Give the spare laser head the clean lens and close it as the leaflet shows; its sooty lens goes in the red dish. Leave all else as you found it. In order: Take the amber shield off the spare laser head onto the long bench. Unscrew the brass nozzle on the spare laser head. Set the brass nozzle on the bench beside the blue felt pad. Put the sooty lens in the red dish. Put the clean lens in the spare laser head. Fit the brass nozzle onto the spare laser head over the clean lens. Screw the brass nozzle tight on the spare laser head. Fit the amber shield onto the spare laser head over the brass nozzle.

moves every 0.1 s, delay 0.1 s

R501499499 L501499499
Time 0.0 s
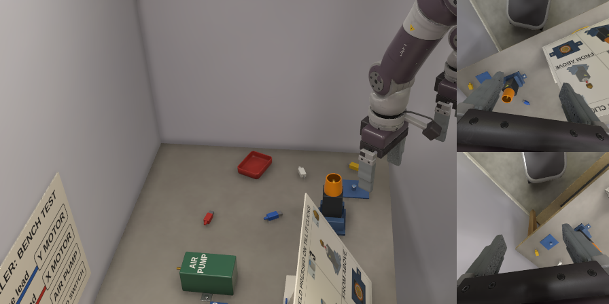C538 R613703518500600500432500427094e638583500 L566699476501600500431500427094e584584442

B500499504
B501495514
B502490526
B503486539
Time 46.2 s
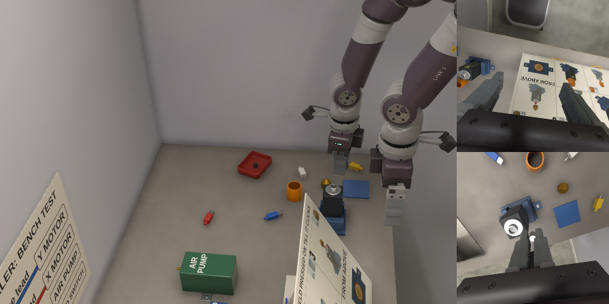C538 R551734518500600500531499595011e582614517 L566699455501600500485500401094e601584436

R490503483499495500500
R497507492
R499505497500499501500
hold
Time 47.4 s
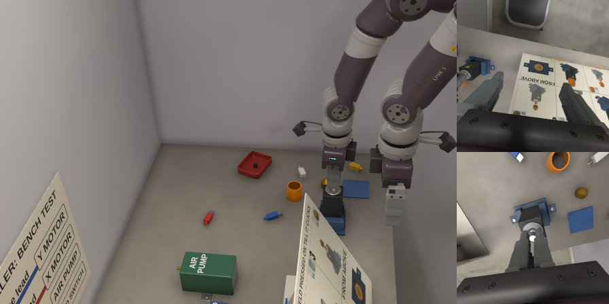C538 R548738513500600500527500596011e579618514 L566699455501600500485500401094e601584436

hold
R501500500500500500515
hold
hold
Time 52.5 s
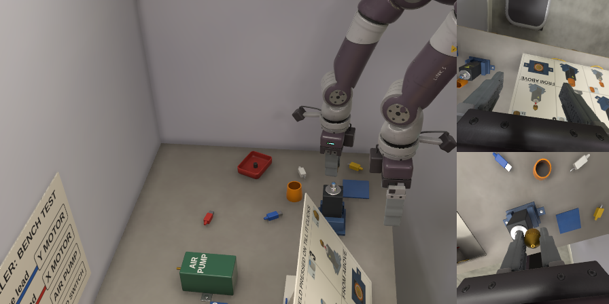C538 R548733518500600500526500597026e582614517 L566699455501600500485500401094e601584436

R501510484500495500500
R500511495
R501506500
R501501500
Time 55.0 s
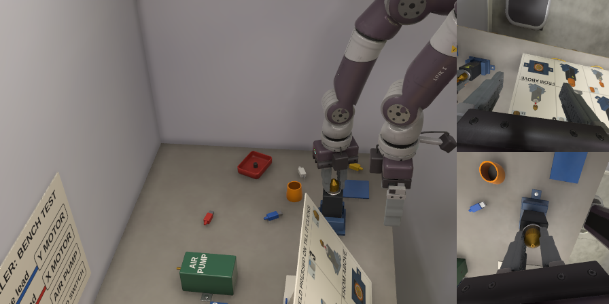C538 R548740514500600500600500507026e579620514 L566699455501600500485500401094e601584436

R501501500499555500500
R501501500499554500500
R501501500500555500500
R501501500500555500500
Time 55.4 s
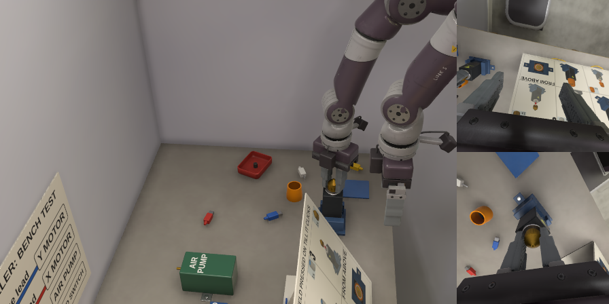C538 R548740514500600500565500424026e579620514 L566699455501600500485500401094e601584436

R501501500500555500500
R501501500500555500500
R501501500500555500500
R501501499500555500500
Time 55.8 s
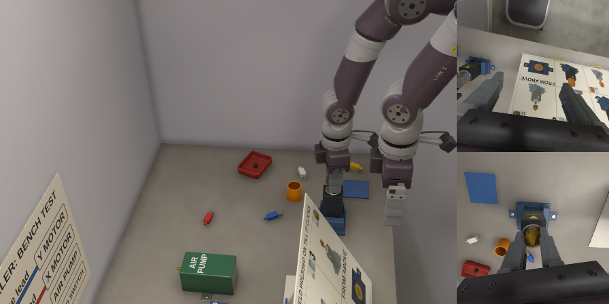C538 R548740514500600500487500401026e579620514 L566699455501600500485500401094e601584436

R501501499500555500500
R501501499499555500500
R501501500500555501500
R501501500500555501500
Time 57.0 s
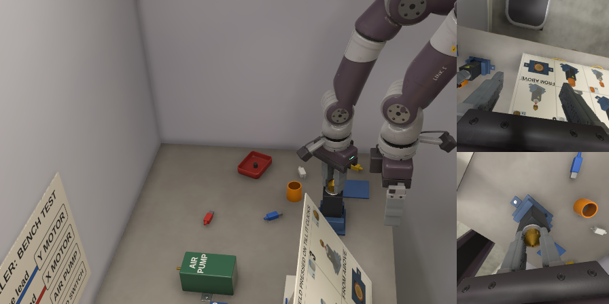C538 R548740514500600500443500582026e579620514 L566699455501600500485500401094e601584436

R501502499500532500500
R501501500500507501500
R501499500500478501500
R501498500500456500500
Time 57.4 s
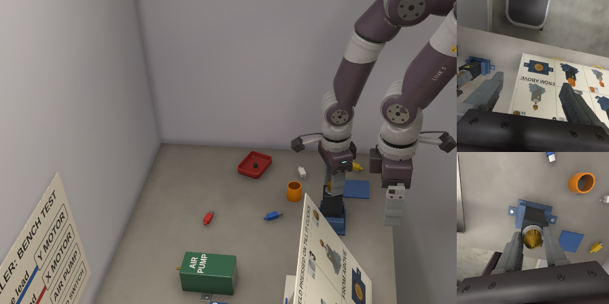C538 R548741514500600500471500596036e579621514 L566699455501600500485500401094e601584436

R501498500500447500500
R501499500500446500500
R501499499500445500500
R501499499500445500500
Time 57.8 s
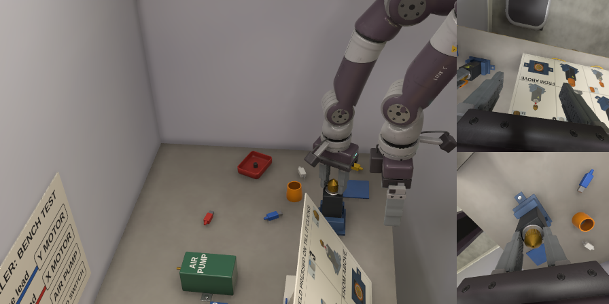C538 R548741514500600500411500546036e579621514 L566699455501600500485500401094e601584436

R501499500500446500500
R501499500500446500500
R501499500500445500500
R501499500500445500500
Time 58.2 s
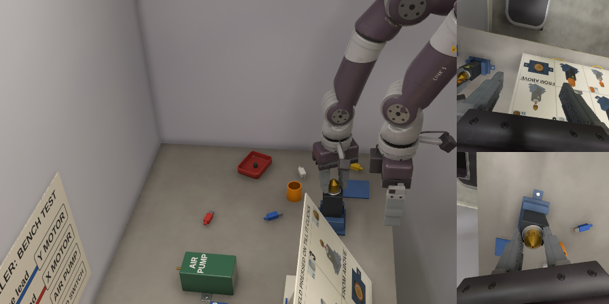C538 R548740513500600500411500455036e579620514 L566699455501600500485500401094e601584436

R501499500500446500500
R501499500500445500500
R501499500500445500500
R501499500500446500500
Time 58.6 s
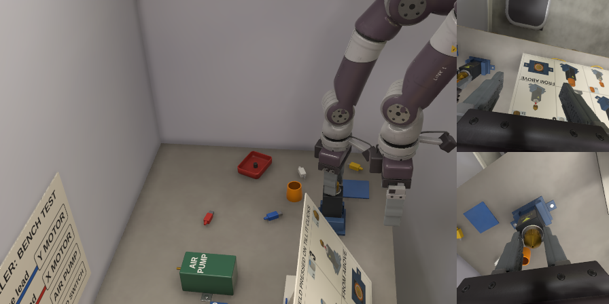C538 R548740513500600500464500407036e579620514 L566699455501600500485500401094e601584436

R501500500501446500500
R501500500501446500500
R501499499500445500500
R501499499500445500500
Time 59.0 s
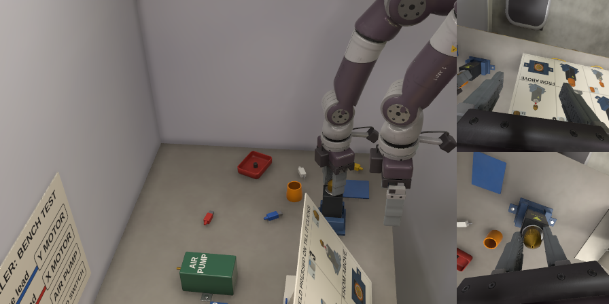C538 R548741513500600500545500411036e579621514 L566699455501600500485500401094e601584436

R501499500500446500500
R501499500500446500500
R501499500500445500500
R501499500500445500500
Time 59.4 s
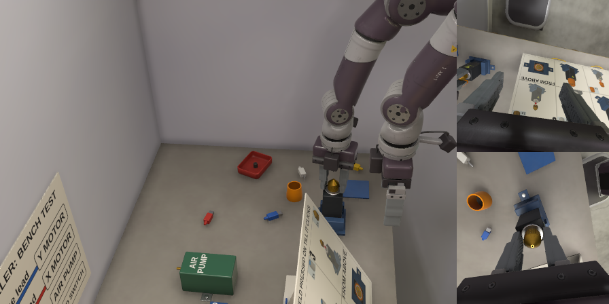C538 R548740513500600500599500484036e579620514 L566699455501600500485500401094e601584436

R501499500500446500500
R501499500500446501500
R501499500500446501500
R501499500500445500500
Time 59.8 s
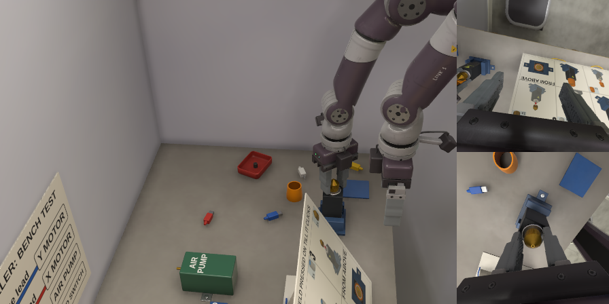C538 R548740513500600500584500554036e579620515 L566699455501600500485500401094e601584436

R501500500500445500500
R501500500500449500500
R501499500500469501500
R500499499500490501500
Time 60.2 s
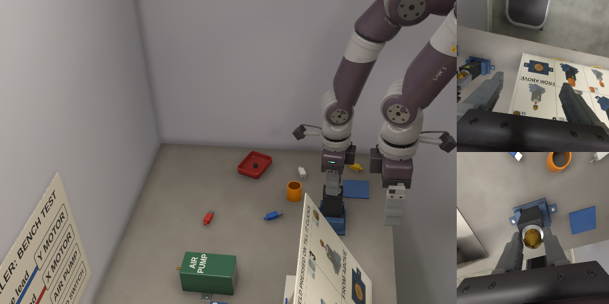C538 R548741514501600500523500597036e579621514 L566699455501600500485500401094e601584436

R501499500
R501499500
R501499500500501500465
hold
R501499500500504500500
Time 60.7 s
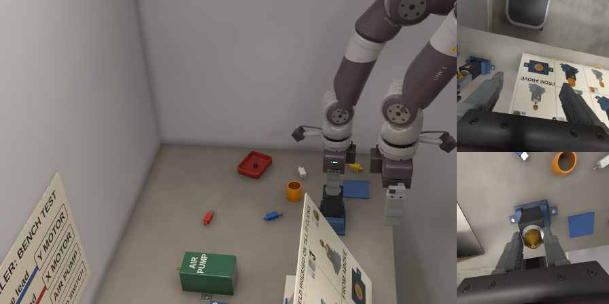C538 R548740514500600500520500598026e579620514 L566699455501600500485500401094e601584436

R501499499500524500500
R501499499500544500500
R501499499500553500500
R501499499500555500500
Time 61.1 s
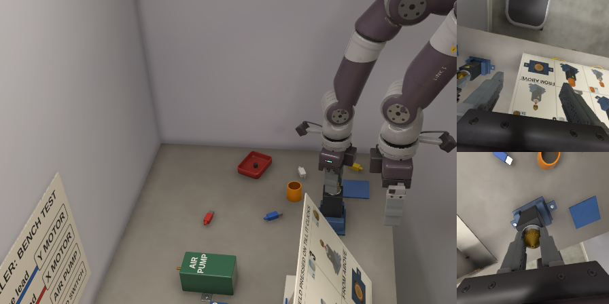C538 R548740514500600500552500586026e579620514 L566699455501600500485500401094e601584436

R501499499500555500500
R501499500500554500500
R501499500500554500500
R501499500500555500500
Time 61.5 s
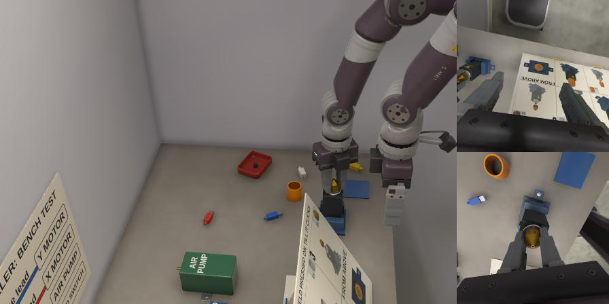C538 R548741514500600500600500508026e579621514 L566699455501600500485500401094e601584436

R501499500500555500500
R501499499500555500500
R501499499500554500500
R501499499500554500500
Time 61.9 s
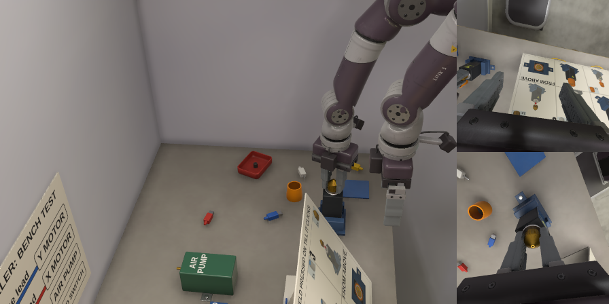C538 R548741514500600500579500439026e579621514 L566699455501600500485500401094e601584436

R501499499500554500500
R501499499500555500500
R501499499500555500500
R501499499500554501500
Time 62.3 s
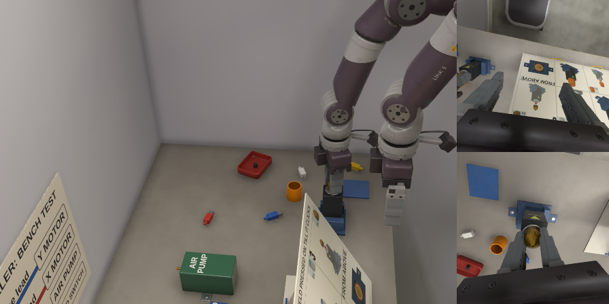C538 R548741514500600500497500400026e579621514 L566699455501600500485500401094e601584436

R501499499500554501500
R501499499500554500500
R501499499500554500500
R501499499500555500500
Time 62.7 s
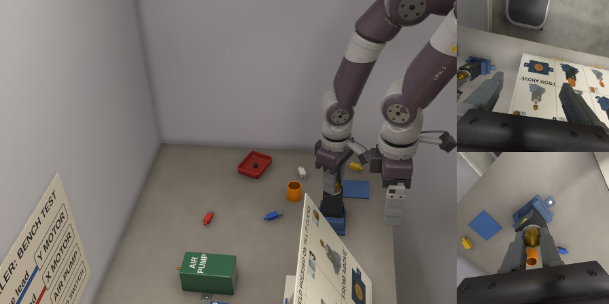C538 R548741514500600500432500427026e579621514 L566699455501600500485500401094e601584436

R501499499500555500500
R501499499500554500500
R501500499500554501500
R501500499500554501500
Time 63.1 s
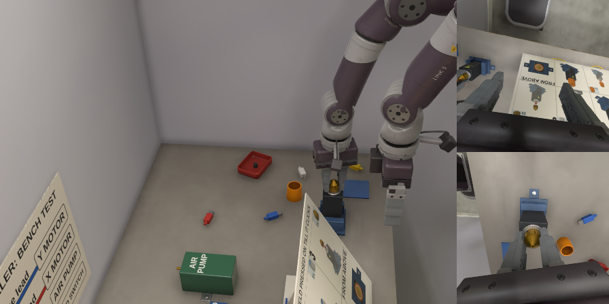C538 R548741514500600500400500503026e579621514 L566699455501600500485500401094e601584436

R501500499500555500500
R501500499500554500500
R501500499500555501500e496499500 Le501500500
R501500499500551501510
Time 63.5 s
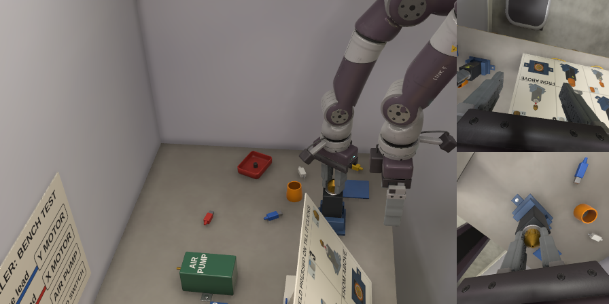C538 R548741514501600500435500576026e579621514 L566699455501600500485500401094e601584436

R501500499500531500500
R501500499500506500500
R501499500500478500500
R501499500500456500500
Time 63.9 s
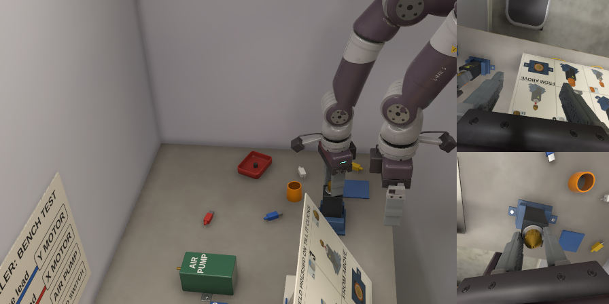C538 R548741513500600500476500597036e578621514 L566699455501600500485500401094e601584436

R501499500500447500500
R501499500500445500500
R501499500500445500500
R501499500500446500500
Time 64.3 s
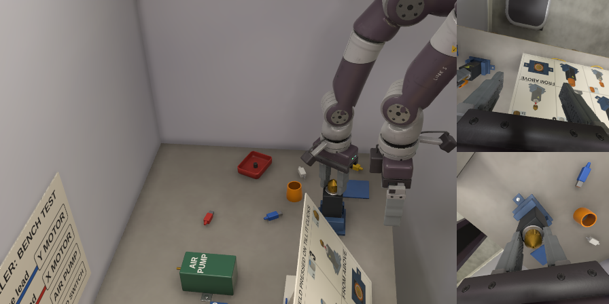C538 R548741513500600500411500546036e578621514 L566699455501600500485500401094e601584436

R501499500500446500500
R501499500500445500500
R501499500500445500500
R501499500500445500500
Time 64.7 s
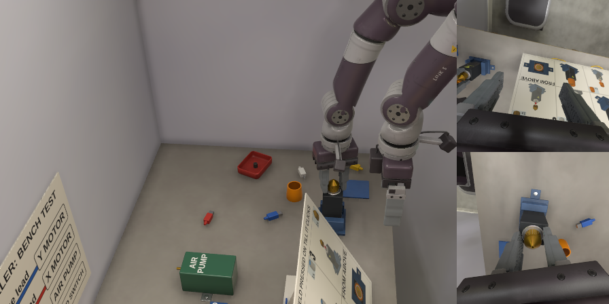C538 R548741514500600500406500465036e578620514 L566699455501600500485500401094e601584436

R501499500500446500500
R501499499500446500500
R501500499500446499500
R501500500500445499500
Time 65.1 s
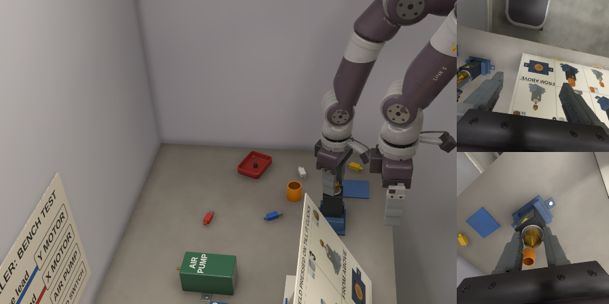C538 R548741513500600500464500407036e578620514 L566699455501600500485500401094e601584436

R501499500500445500500
R501499500500446501500
R502499500500446500500
R502499500500446500500
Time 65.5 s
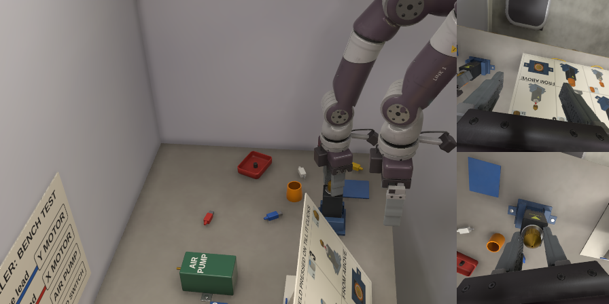C538 R548741513500600500535500406036e578620514 L566699455501600500485500401094e601584436

R501499500500445500500
R501499500501445500500
R501499500501446500500
R501499500500446500500
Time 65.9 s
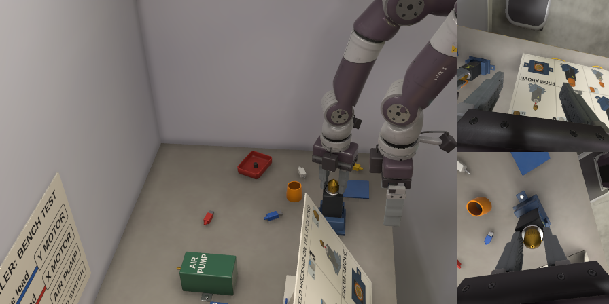C538 R548741513500600500597500474036e578620514 L566699455501600500485500401094e601584436

R501499500500446500500
R501499500500446500500
R501499499500446500500
R501500500500446500500
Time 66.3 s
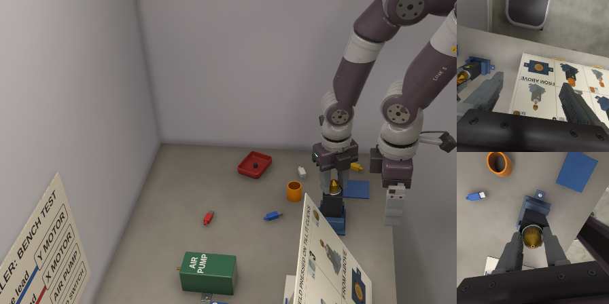C538 R548741514501600500584499554036e578620514 L566699455501600500485500401094e601584436

R501499500500445500500
R500499500500449500500
R500499500500469501500
R501499500
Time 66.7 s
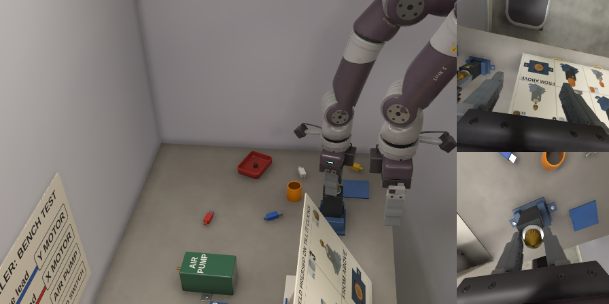C538 R548741513501600500528499596036e578620514 L566699455501600500485500401094e601584436

R502499500499499500500
hold
hold
R501499500500501500464
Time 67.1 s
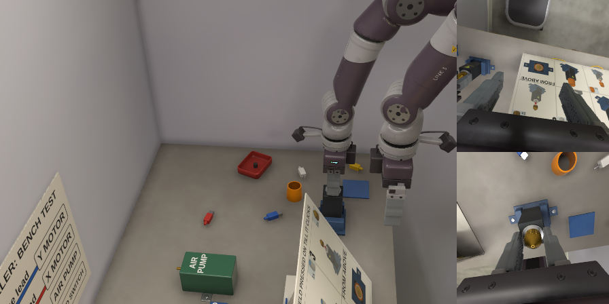C538 R548741514500600500519500598036e578620515 L566699455501600500485500401094e601584436

R501499499500505500500
R501499499500523500500
R501499499500544500500
R501499499500553500500
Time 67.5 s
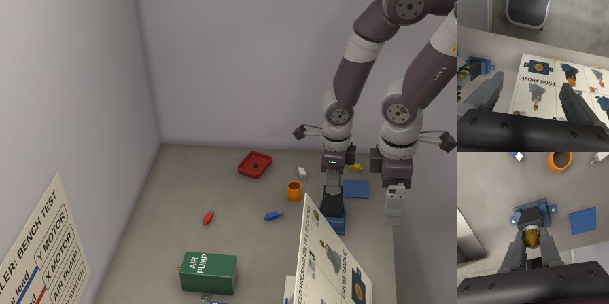C538 R548741514500600500543500590026e578620515 L566699455501600500485500401094e601584436

R501499499500554500500
R501499500500555500500
R501499500500555500500
R501499500500554500500
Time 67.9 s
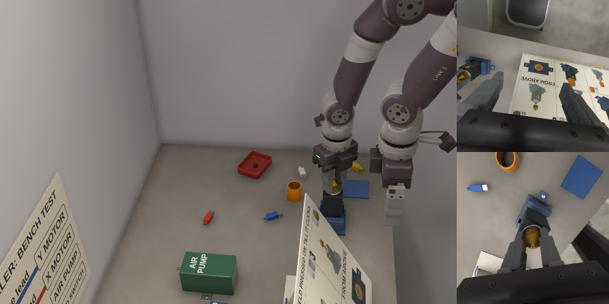C538 R548741514500600500596500528026e578620514 L566699455501600500485500401094e601584436

R501499500500554500500
R501499500500554500500
R501499500500555500500
R501499499500555500500
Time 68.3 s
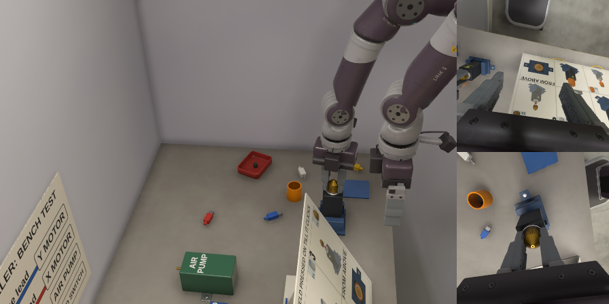C538 R548741514500600500590500457026e578620514 L566699455501600500485500401094e601584436

R501500499500554500500
R501500499499554500500
R501500499500554500500
R501500499500555500500
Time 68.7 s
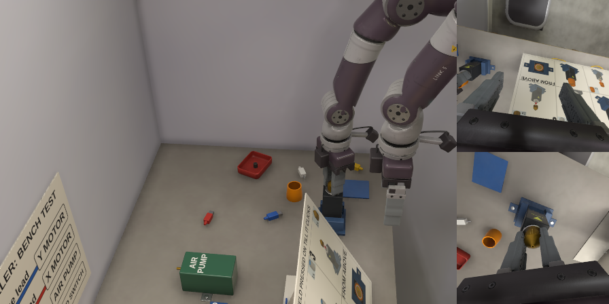C538 R548741514500600500518500402026e578621514 L566699455501600500485500401094e601584436

R501500499499555500500
R501500499499554500500
R501500499500554500500
R501500499500555501500
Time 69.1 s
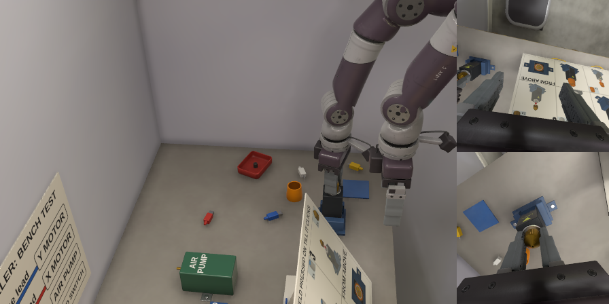C538 R548741514500600500448500415026e578621514 L566699455501600500485500401094e601584436

R501500499500555501500
R501500499500555500500
R501500499500554501500
R501500499500554501500
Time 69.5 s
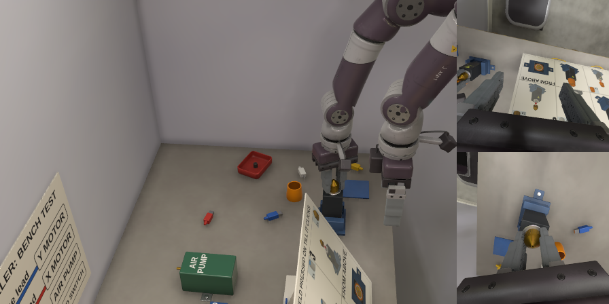C538 R548741514500600500400500493026e578621514 L566699455501600500485500401094e601584436

R501500499500554500500
R501500499500554501500
R501500499500554501500
R501500499500555500500
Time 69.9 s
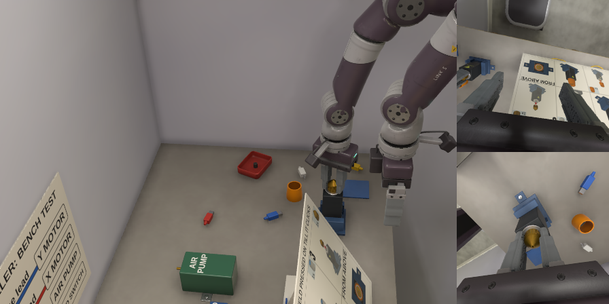C538 R548741514500600500427500569026e578621514 L566699455501600500485500401094e601584436

R501500499500551501510
R501500499500531501500
R500499499500506500500
R500499500500478500500
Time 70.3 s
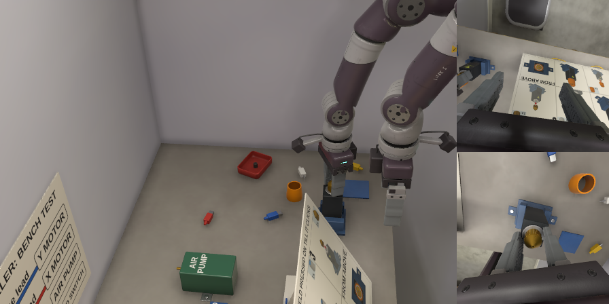C538 R548741513500600500477500597036e579621514 L566699455501600500485500401094e601584436

R501499500500456500500
R502499500500447500500
R501499500500445500500
R501499500500446500500
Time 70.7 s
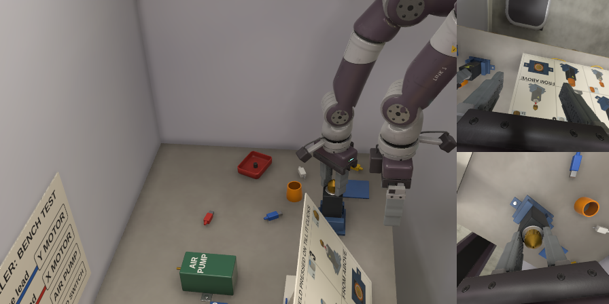C538 R548741513500600500423500564036e578621514 L566699455501600500485500401094e601584436

R501499500500445500500
R501499500500446500500
R501500500500445500500
R501500500500445500500
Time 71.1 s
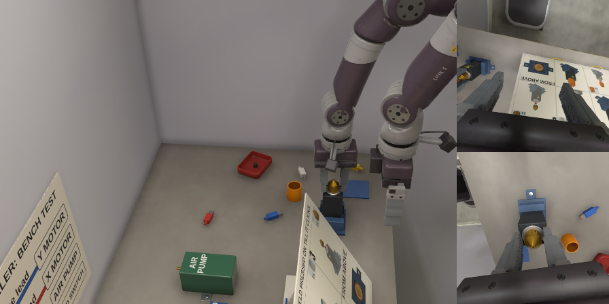C538 R548741514500600500400500495036e579621514 L566699455501600500485500401094e601584436

R501499500500446500500
R501499500500446500500
R501499499500449500500
R501499499500469500500
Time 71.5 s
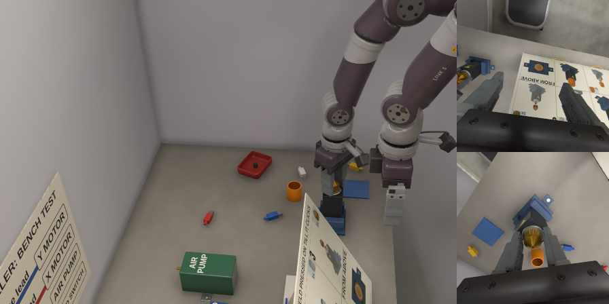C538 R548741514500600500437500423036e578621514 L566699455501600500485500401094e601584436

R501499500500490500500
hold
R501499500500500500500
hold
hold
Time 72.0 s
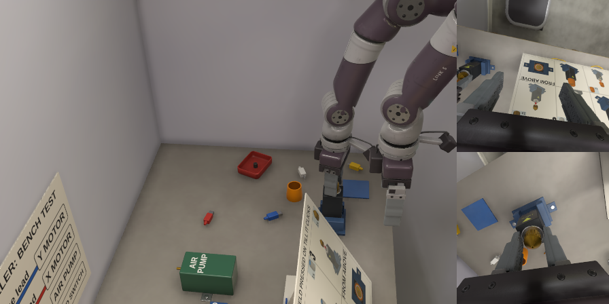C538 R548741513500600500461500408036e579621514 L566699455501600500485500401094e601584436

R501499500500501500465
R501499500500505500500
R501500500500523500500
R501500500500544500500
R501499499500553500500
